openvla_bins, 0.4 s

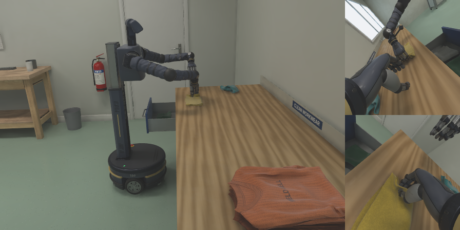R 170 -164 2394, 4 95 30, 2 -30 95, 4, tips 16 42 121, 21 60 124, 4 61 125, -13 58 122, -28 60 109. L 162 -357 2577, 4 100 7, 2 -7 100, 45, tips 15 -17 124, 21 -77 125, 4 -77 125, -12 -78 121, -27 -80 109. Base. Camera 1490, -4 -94 -34

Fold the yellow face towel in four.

127 114 104 152 127 127 0 128 129 128 128 128 128 128 128 128 128 128 128 128 127 128 128 132 115 128 128 128 120 128 128 128 128 128 128 128 128 128 128 128 128 128 128 128 128 128 128
